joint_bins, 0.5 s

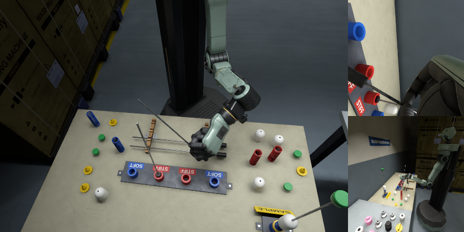R joints 28 12 106 -54 -83 -13, 432 -418 162, -58 -58 -58, 70 -71 1, 0, tips 22 48 128, 25 63 130, 8 54 76, -14 52 67. Torso joints 578. Base. Camera 712 -630 888, -48 28 -83, 60 79 -8

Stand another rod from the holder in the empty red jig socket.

125 151 62 60 157 134 0 128 128 128 128 128 128 128 128 128 128 128 128 128 128 128 128
